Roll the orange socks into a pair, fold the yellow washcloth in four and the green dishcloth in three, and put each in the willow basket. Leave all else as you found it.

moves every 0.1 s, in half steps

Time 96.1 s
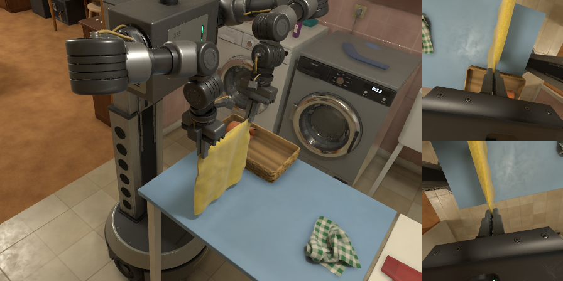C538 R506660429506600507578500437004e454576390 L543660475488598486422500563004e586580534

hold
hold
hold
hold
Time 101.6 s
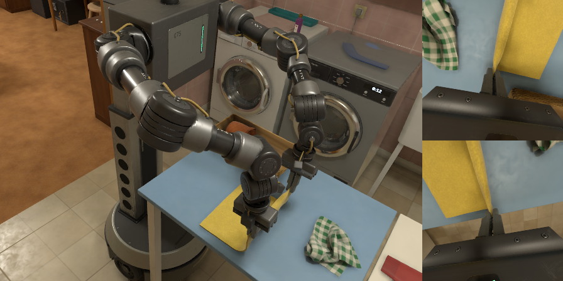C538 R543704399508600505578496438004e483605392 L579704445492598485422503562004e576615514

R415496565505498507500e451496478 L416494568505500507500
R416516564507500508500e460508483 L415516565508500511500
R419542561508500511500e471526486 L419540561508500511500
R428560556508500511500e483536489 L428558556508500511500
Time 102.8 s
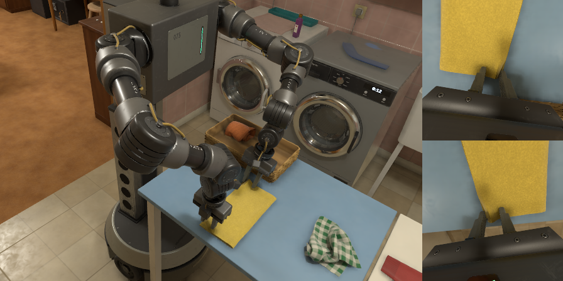C538 R515723421498599513579510439030e474618388 L552723467481598493422490562030e584628524

hold
R500498500500500500516 L500498500500500500526
R496476503 L497476501
R493442505500498500500 L493442505500502500500
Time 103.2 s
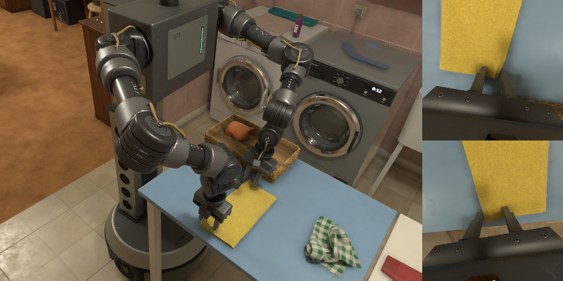C538 R515722421497599513578510439046e474617388 L552722467481598493422489562032e584628524

R506432516497478496500 L499418511500522496500e509430500
R524450529494450495500 L512418517500550487500
R554474549490430493500 L535426524500570482500
R579486563487422494500 L554436531501578480500
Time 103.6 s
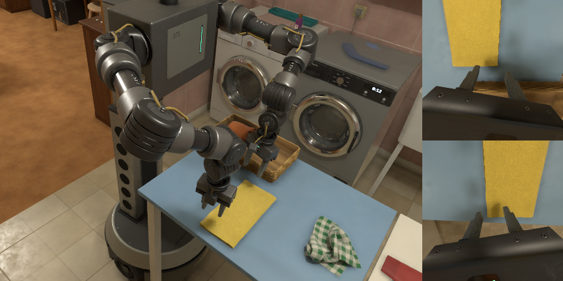C538 R519713426498600509592506461046e479610390 L553707470487599496440495580056e585614523

R597490574488422492500e623480571 L571446541501578480500
R603492581488422492500 L575456547499578479500
R597498580491420496500 L574470554499580484500
R589502577494420499500 L572482557500582491500e526452546
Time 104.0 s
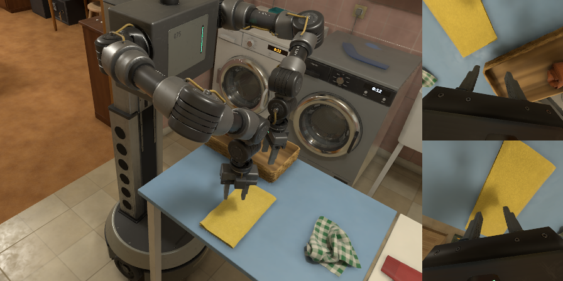C538 R537711440499600501599501511046e502607405 L567699478498600500487500599056e589601528

R582512573496420505500 L572492562502580496500
R582520573496420505500 L578494569500580500500
R582528578497418505500 L580496577500582500500
R581532580497420505500 L586496584500582500500
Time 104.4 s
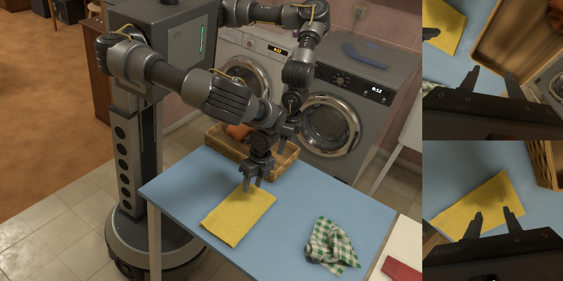C538 R553715454496600497580505560046e519609423 L582697490500600500538500592056e595594540

R559524562496440503500e555510593 L564498565500560500500
R529514532497468501500 L533498534500532500500
L505500507
hold
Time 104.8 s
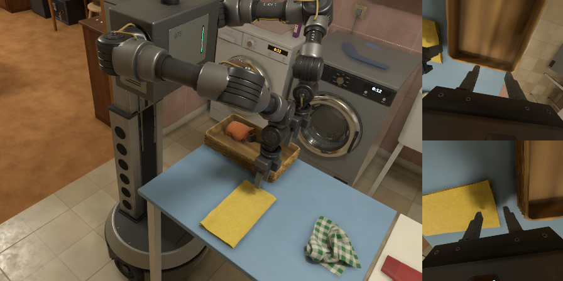C538 R561718462495600495561507579046e526610436 L590697499500600500562500578056e599592548

hold
hold
hold
R503500504 L502500505
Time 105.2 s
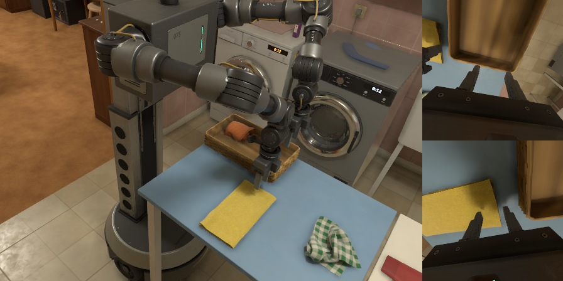C538 R561718462496600495561507579046e526610435 L590697499500600500562500579056e599592548

hold
R500500500
L500500500
hold
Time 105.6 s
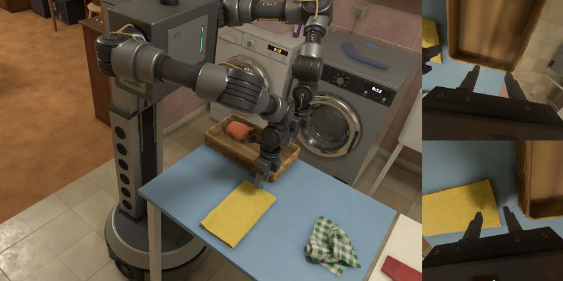C538 R561718462496600495561507579046e526610436 L590697499500600500562500579056e599592549

hold
R498520499
R496540498
R496550498
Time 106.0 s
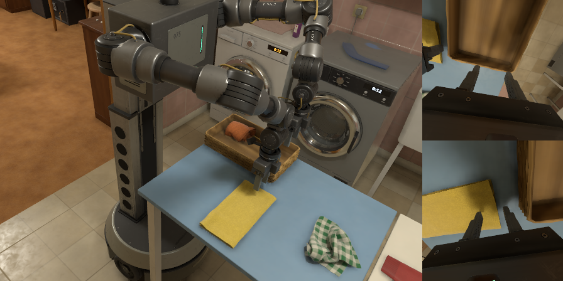C538 R560721462496600495561507579046e526613436 L590697499500600500562500579056e599592549

R499542497
R497528496
R495512496500500500488
R493504492
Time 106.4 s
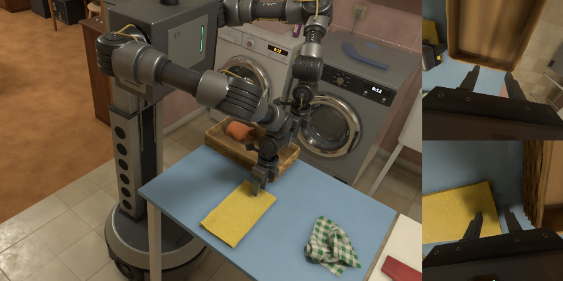C538 R560727461496600495561507579046e526617436 L590697499500600500562500579056e599592549

R492506489500500500475
R491506487
R493506492503500499490
R491506491503500499490
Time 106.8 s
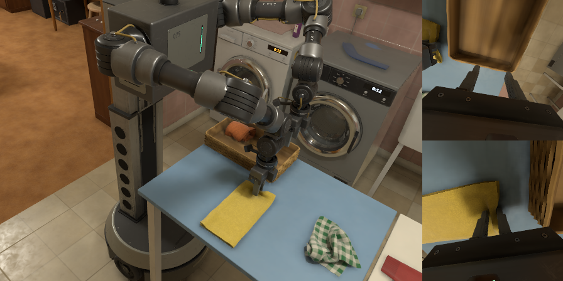C538 R559726459496600495561507579019e525617435 L590697499500600500562500579056e599592549

R490506488500500500490
R491506491500500500494e493508488
R495506493500500500495
R495508496
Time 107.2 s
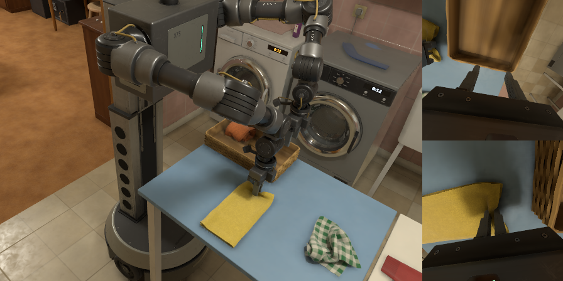C538 R558726458496600495561507579009e524617432 L590697499500600500562500579056e599592549

R495502496
R492474489503500499500
R485442481506500496500
R480422472509500495500
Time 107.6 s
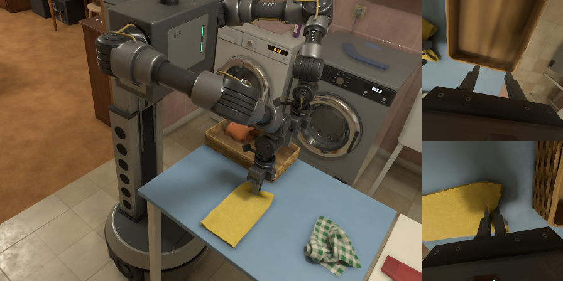C538 R557722456497600496561505579008e522614429 L590697499500600500562500579056e599592549

R473422465510500494500
R466428457510500494500
R461436448508500493500
R452446439510500494500
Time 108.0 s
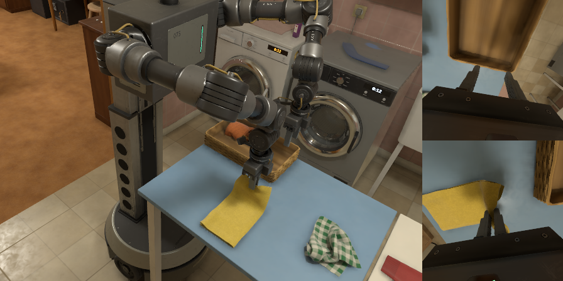C538 R551708449501600502561498579008e512603415 L590697499500600500562500579056e599592549

R446456429510500494500e412462420
R443474426510500494500e407476421
R443494426511500492500e406494428
R444522428512500493500e403522429
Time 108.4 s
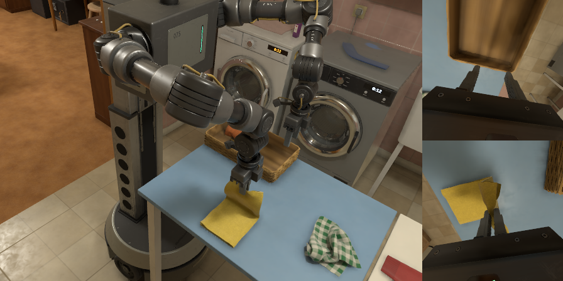C538 R540703436506600508561490579008e495598401 L590697499500600500562500579056e599592549

R446540429512500493500e403552435
R453552437510500494500e414558447
R459552447507500495500e430552461
R467550457504500495500e445546471
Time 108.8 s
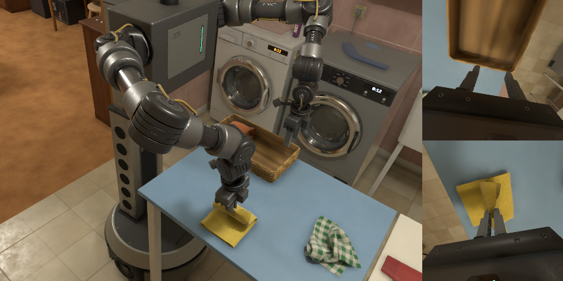C538 R531711424510598514560482578008e479607391 L590697499500600500562499579056e599592549

R470552465504500497500e452556479
R480554472504500497500
R484550479504500497516 L496500494496500503500
R491534487 L471500464478500514500e513512524
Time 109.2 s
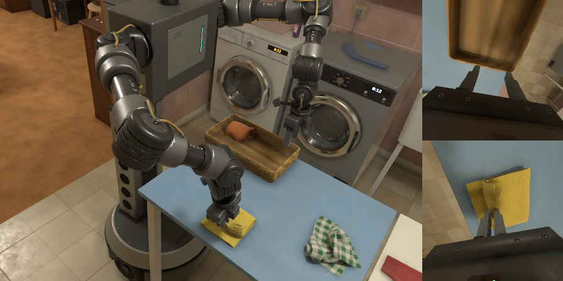C538 R527721418512598517560479577013e472616388 L590697499500600500562500579056e599592549

L445502431458500526500e525534545
L425500408443502535500e530556557
R501500503 L427500407443502535500e527570551
L452498434460500523500
